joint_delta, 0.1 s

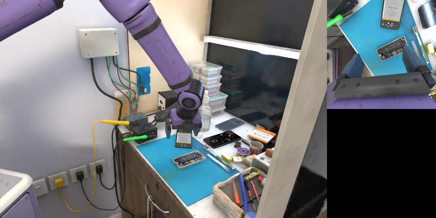R joints 45 56 -8 89 -131 -39 -115, 731 -567 130, 36 16 -92, 42 -91 1, 94. Camera 24 -660 544, 89 21 -42, 23 -97 2

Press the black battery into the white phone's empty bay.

done
